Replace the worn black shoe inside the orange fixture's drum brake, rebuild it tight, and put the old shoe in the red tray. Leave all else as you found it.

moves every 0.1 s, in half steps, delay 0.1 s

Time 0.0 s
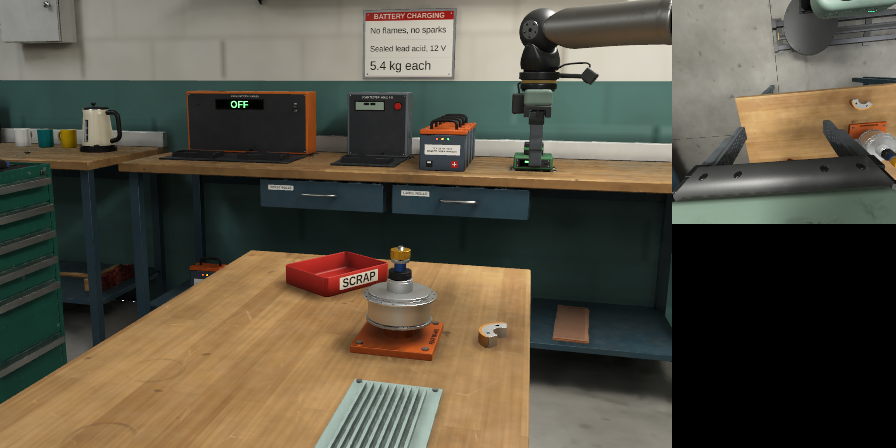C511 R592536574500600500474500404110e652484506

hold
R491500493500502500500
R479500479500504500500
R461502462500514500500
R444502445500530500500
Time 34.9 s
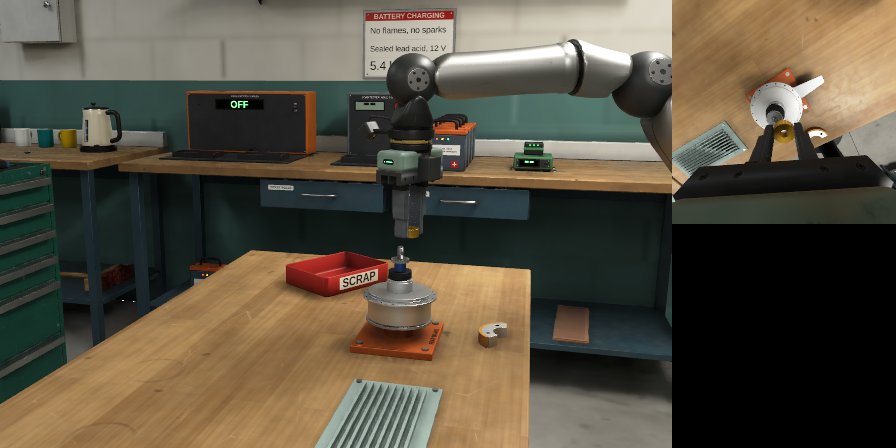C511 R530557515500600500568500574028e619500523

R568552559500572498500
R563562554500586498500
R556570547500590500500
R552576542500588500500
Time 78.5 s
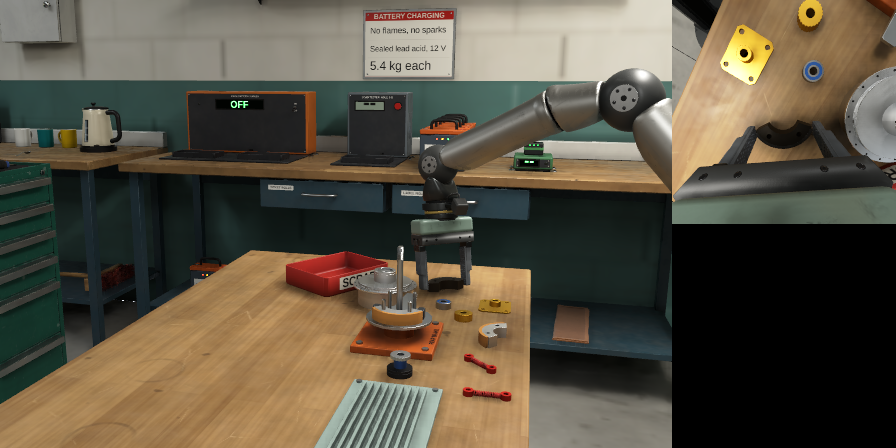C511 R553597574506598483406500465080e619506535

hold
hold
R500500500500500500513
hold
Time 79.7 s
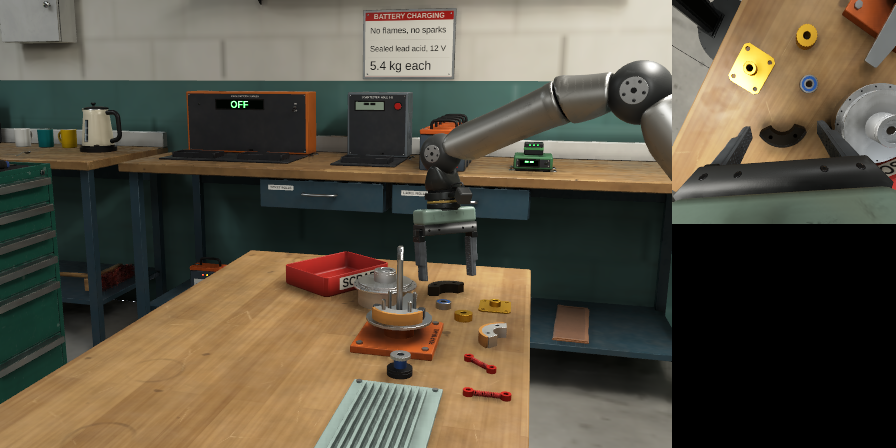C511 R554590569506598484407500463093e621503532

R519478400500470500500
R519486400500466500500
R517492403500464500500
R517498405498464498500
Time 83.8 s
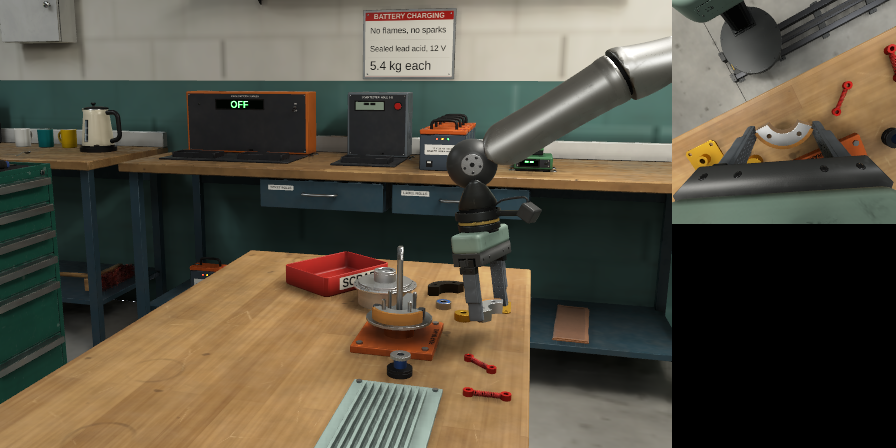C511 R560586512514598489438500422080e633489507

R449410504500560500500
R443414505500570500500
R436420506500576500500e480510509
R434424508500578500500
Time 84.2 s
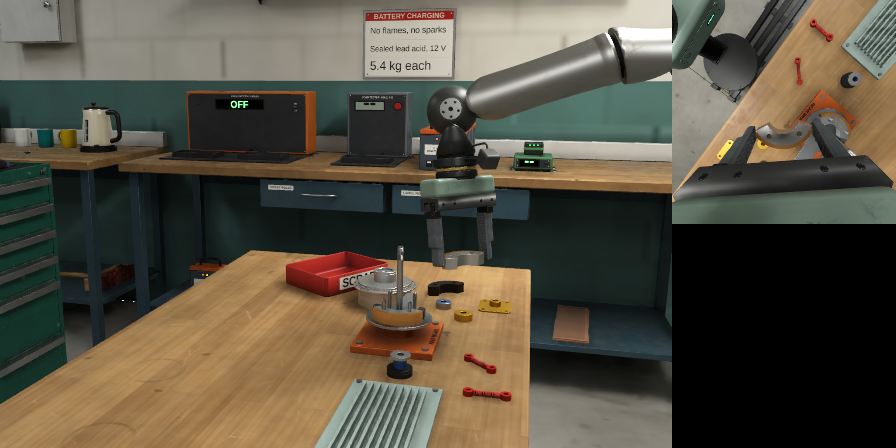C511 R550568513508598485412500453080e632490506

R430438509498570500500
R428456507500558502500
R438494509500546502500
R452528507500536500500
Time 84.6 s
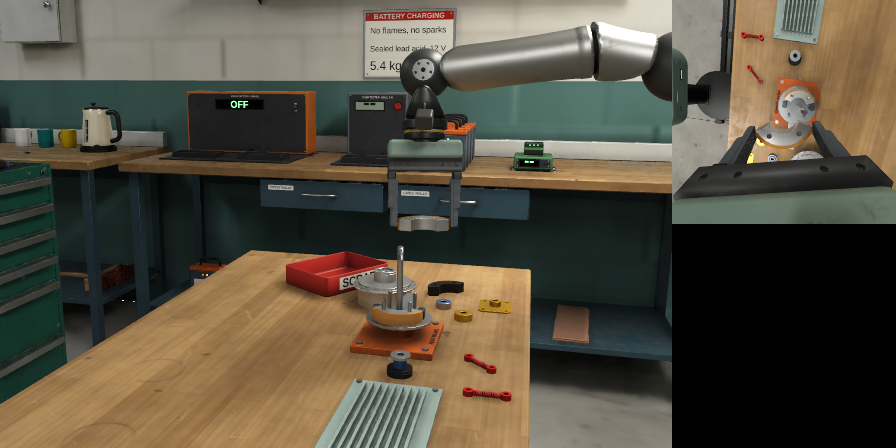C511 R533554516498598483400500508080e624494508

R467560505500526500500
R482578501500518502500
R496574501500510502500
R500562500
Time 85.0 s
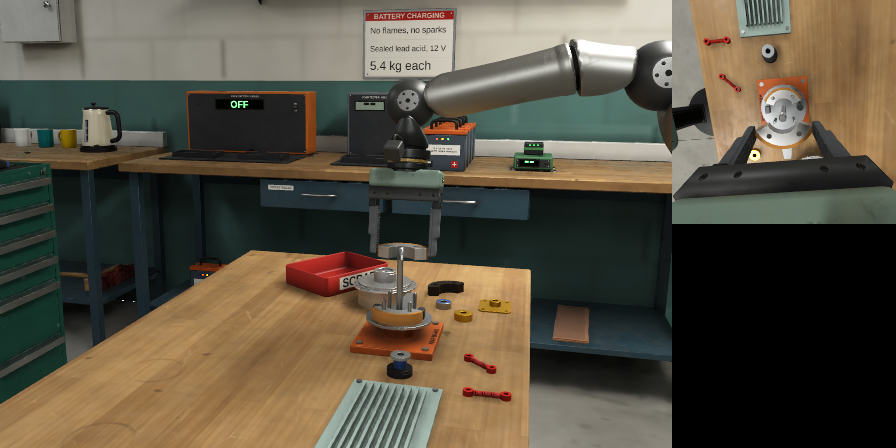C511 R527566517495598483403500526080e618497509

R500548498
R500536500
R500524500
R500514500
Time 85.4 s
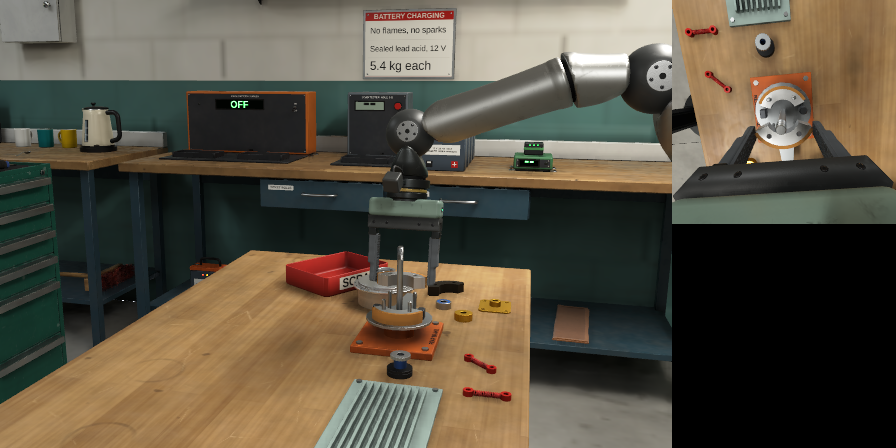C511 R526578517495598483404500527080e616498510

hold
hold
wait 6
R502502500
hold
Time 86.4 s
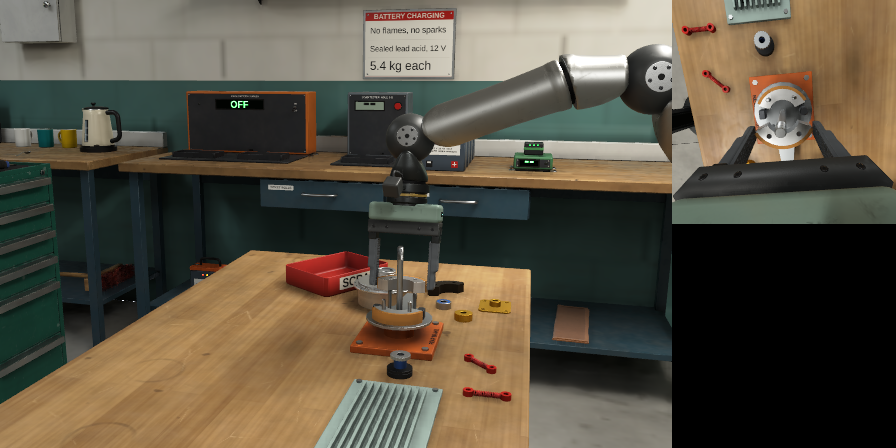C511 R526579517495598483404500527080e616498510

R500504502
R500506502
R500506500
R500506500
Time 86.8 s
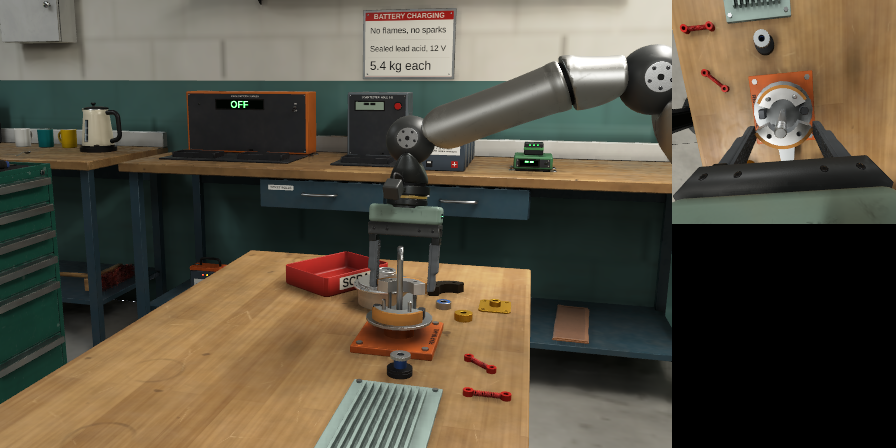C511 R527580517495598483404500527080e616498510

R500510500
R500512500
R500510500
R500510500
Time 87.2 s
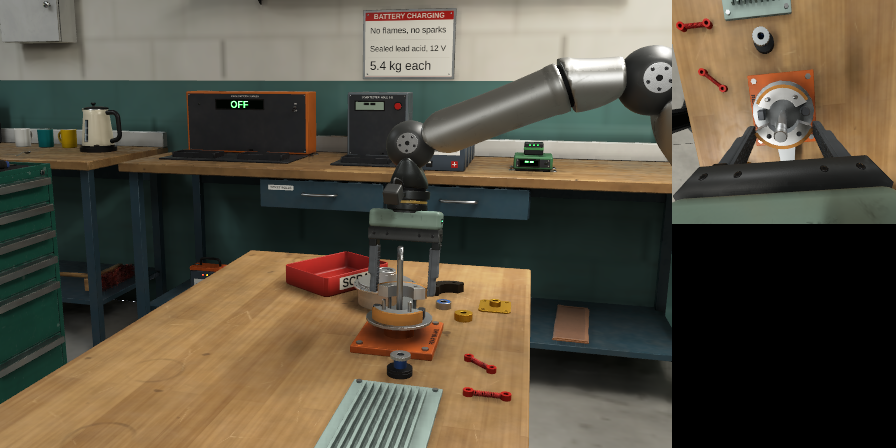C511 R527582517495598483404500527080e615499510

R500510500
R500512500
R500512500
R500510500
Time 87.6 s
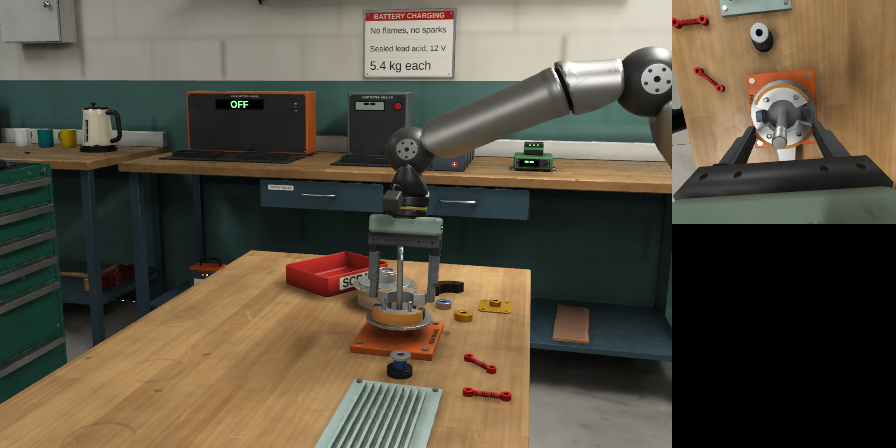C511 R527584517495598483404500527080e614499511

R500510500
R500510500
R500510500
R500508500
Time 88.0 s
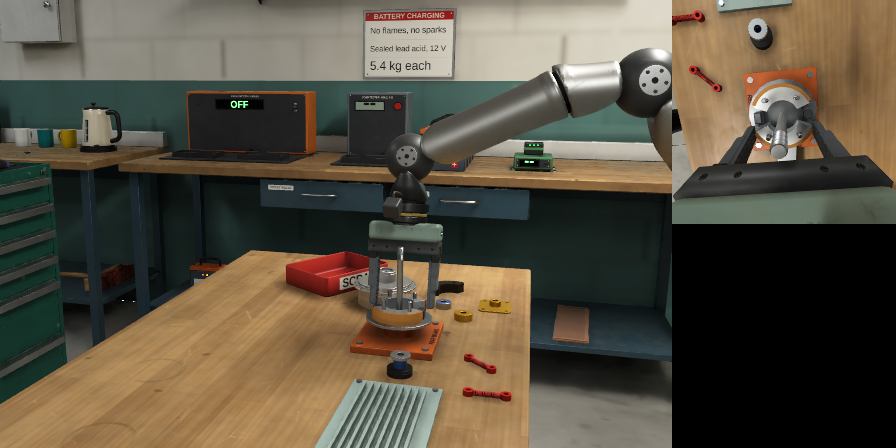C511 R527587517495598483404500527080e614500511

R500506500
hold
hold
R500502500500500500513
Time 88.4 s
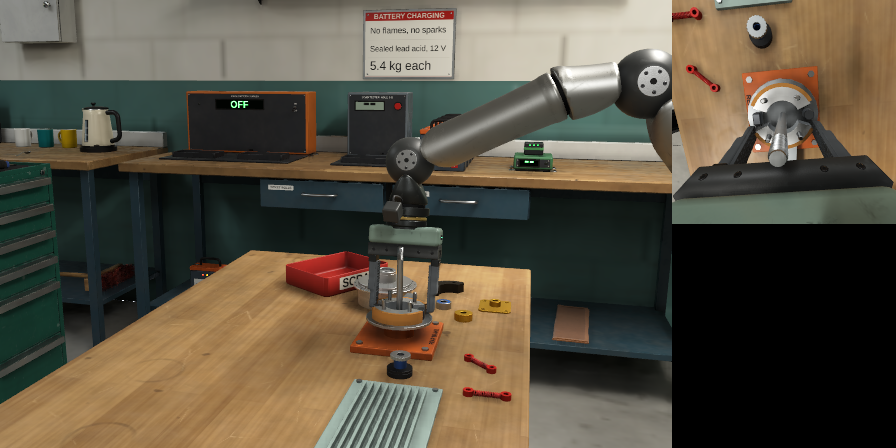C511 R527588517495598483404500527080e614500511

hold
R500500500
hold
R500494500
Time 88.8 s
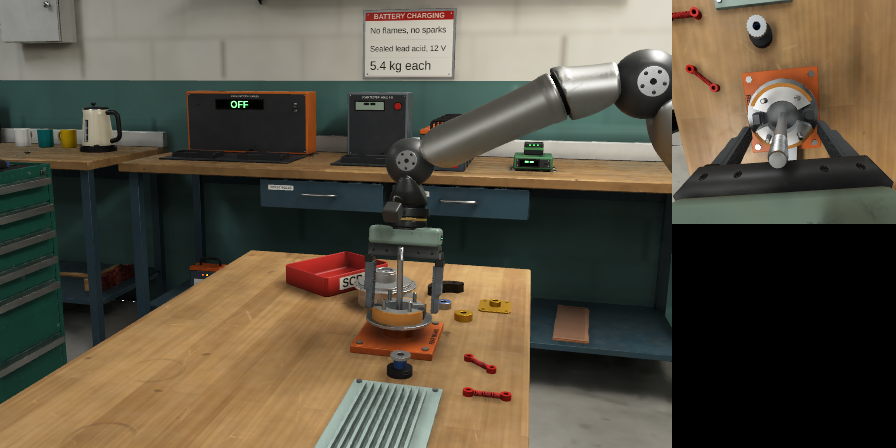C511 R527588517495598483404500527093e613500511

R500468500
R502438498500498500500
R510426489502482500500
R517434478502462500500
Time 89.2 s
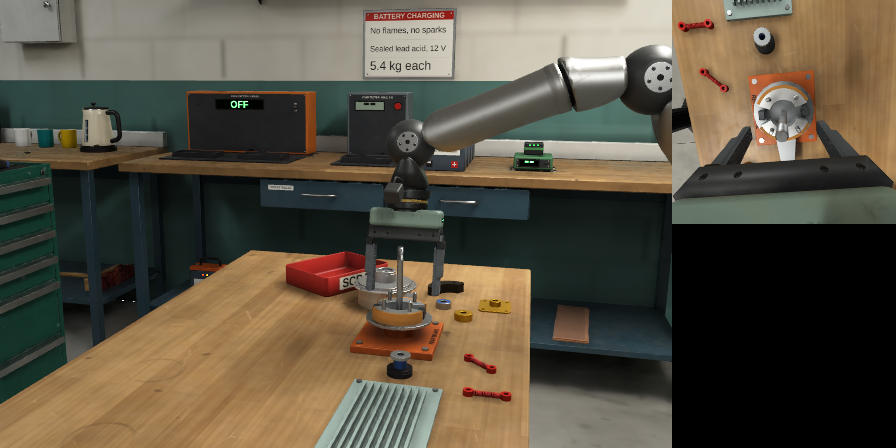C511 R527581517495598483404499526093e615498510

R528460466500440498500
R535486459500426498500
R535506459502418500500e510494502
R534514463502416500500
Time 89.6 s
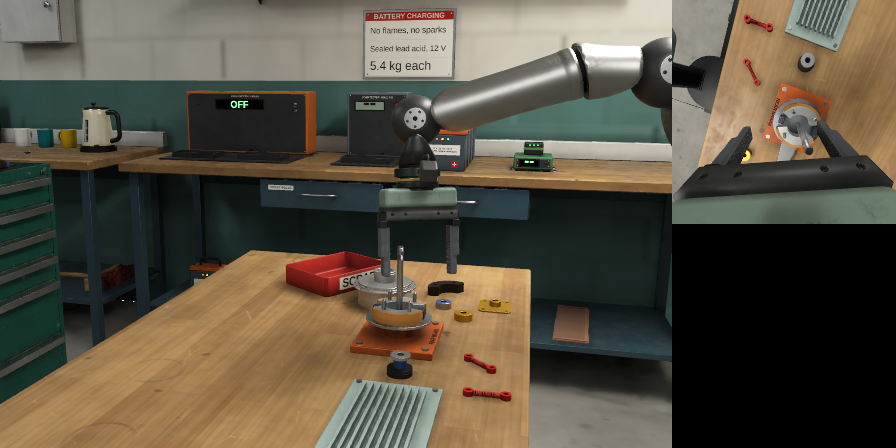C511 R533572508504599484403499476093e619496508

R529518468500418500500
R527520468500416500481
R527522472502416500500
R525524471502416500500
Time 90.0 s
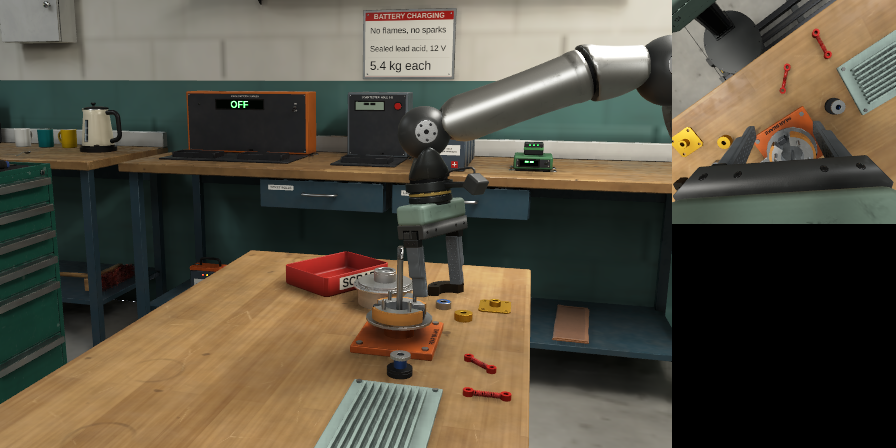C511 R539575502511599489431499428081e620495508

R524526473500416500500
R524528473500418500500
R525532471500418502500
R525536467500418502500e506498501
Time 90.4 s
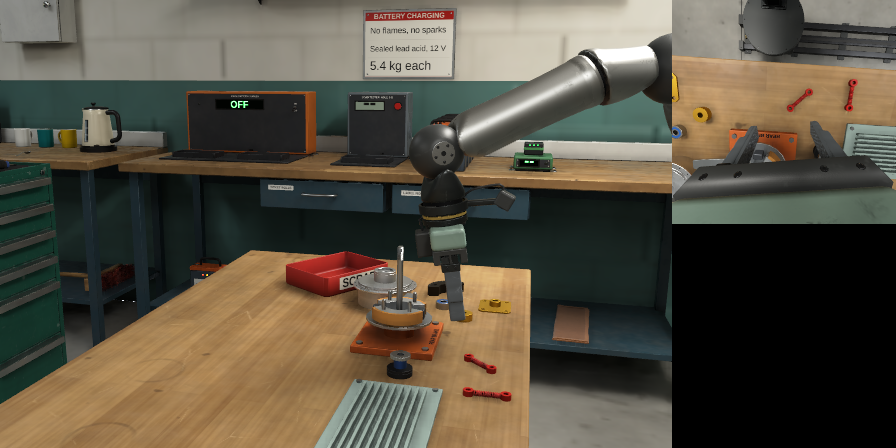C511 R545581496515599498489500401074e621495507

R525542467500426500500
R525544467500440500500
R520538475500464500500
R512528486500484502500
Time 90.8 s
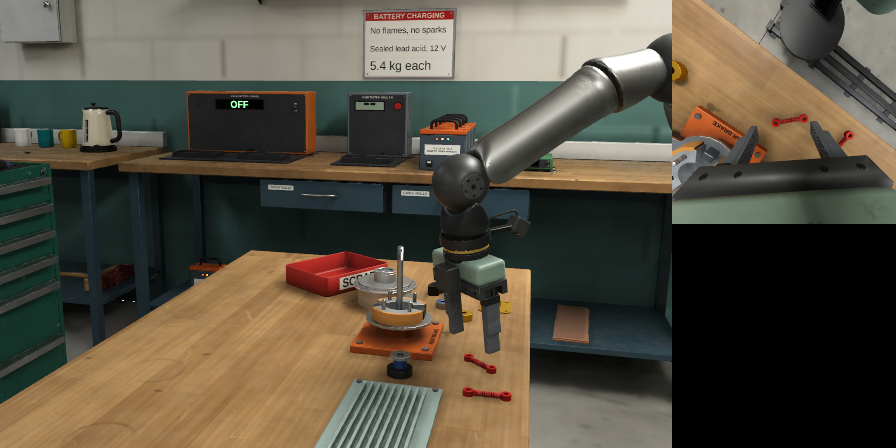C511 R550590488513599506543500410074e622494507

R505516493
R500504498500500500500
hold
hold
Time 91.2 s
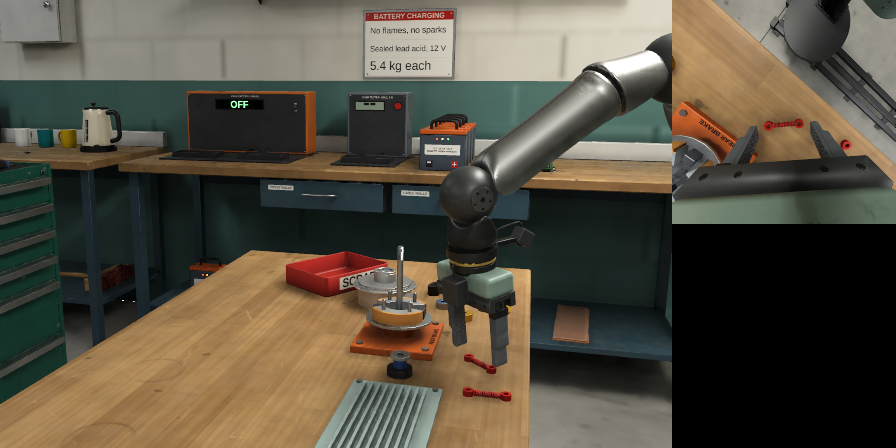C511 R552594486512599507550500413074e621494506

hold
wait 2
R502510500
R502520500
R500522500
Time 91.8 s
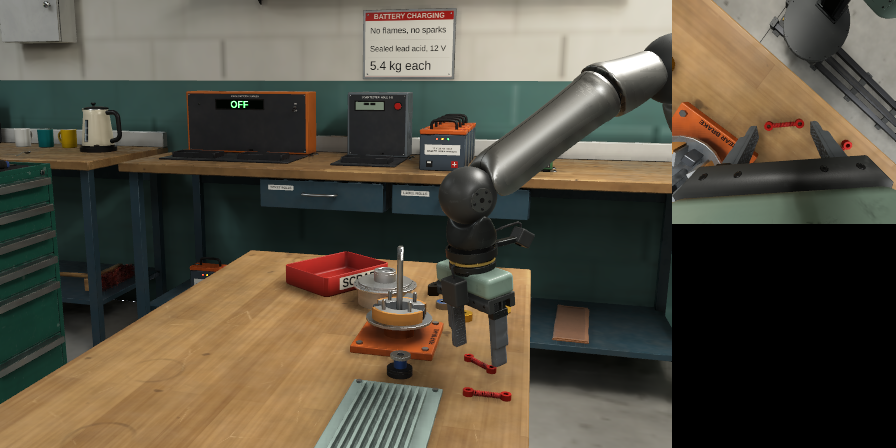C511 R552595486512599507550500413074e621495506

R498516500
hold
R500502498
R500500498500500500460
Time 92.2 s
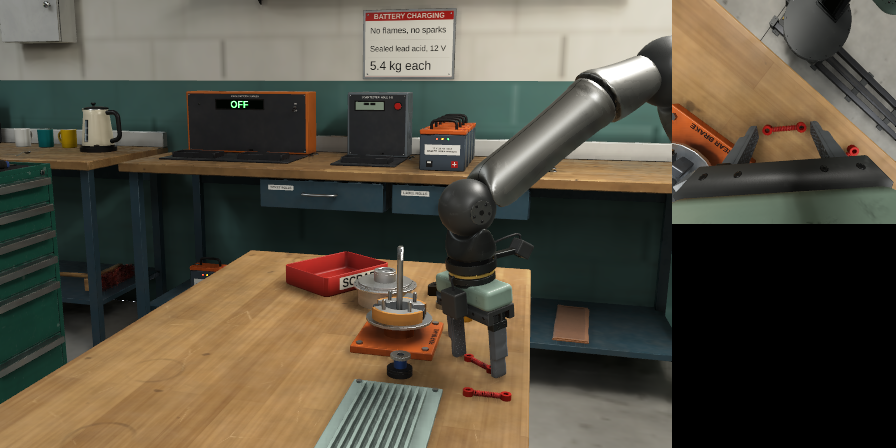C511 R552599487512599507550500413074e619496507

R500500500500500500460
R500500500500500500460
R500500500500500500490
R500500500500500500490
R500500500500500500490
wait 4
R500490500
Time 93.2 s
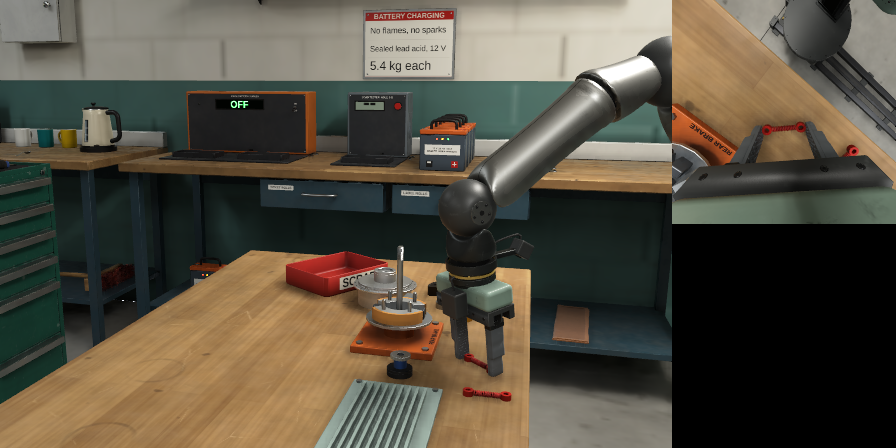C511 R552599486512599507550500413061e619496507

R500478502500496500500
R492460511500474500500
R485446520500450500500
R480450525500430500500
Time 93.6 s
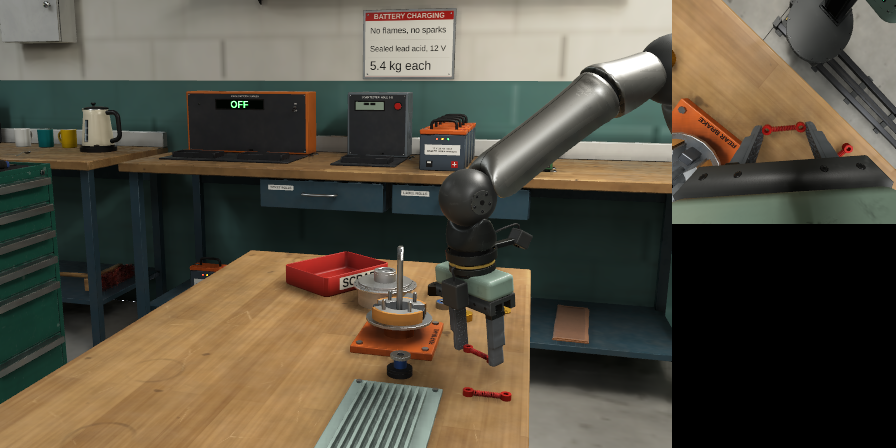C511 R551594487511599508557500418061e621494507

R478462525500416500500
R478472525500412500500
R478476525500412500500e508500526
R476480525500412500500
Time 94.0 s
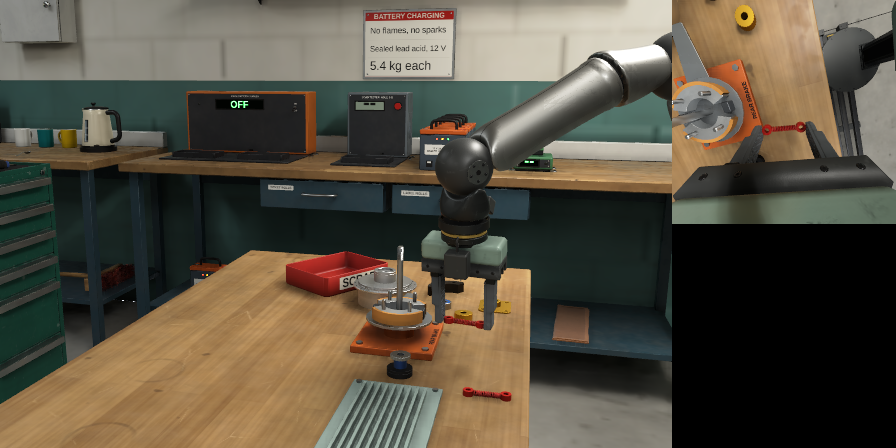C511 R546585493505599513594500465061e624493509

R476484525500412500500
R478484523500412500500
R476484523500412500500
R476484525500410502500
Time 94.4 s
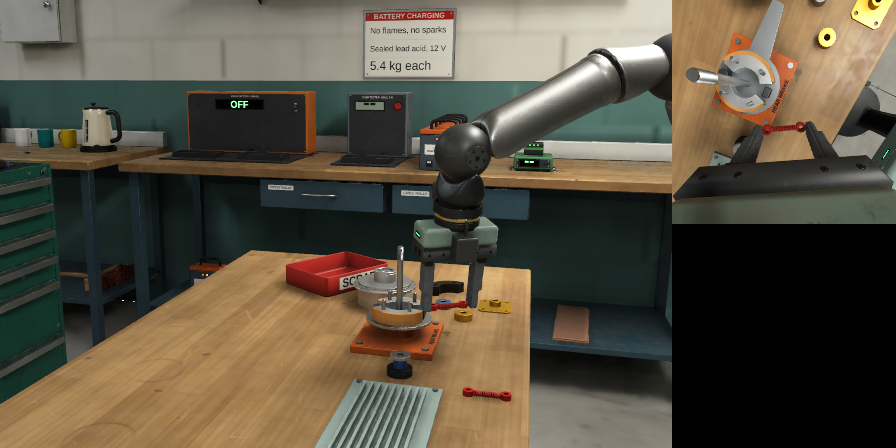C511 R541580498496599513595500531061e626494515

R476484527500412502500
R471486530500416500500e496520552
R469490534500424500500e487528557
R471498534500444500500
